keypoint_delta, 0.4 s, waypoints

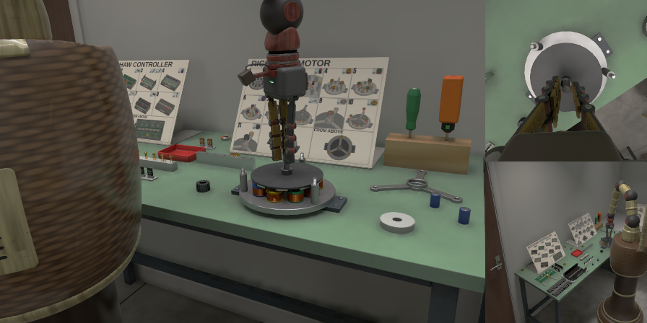R 77 256 801, 1 100 0, 40 0 -92, 20. Base. Camera 361, -2 32 95, 100 5 0

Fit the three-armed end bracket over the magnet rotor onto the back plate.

R509467501486501528512500469 B500500500
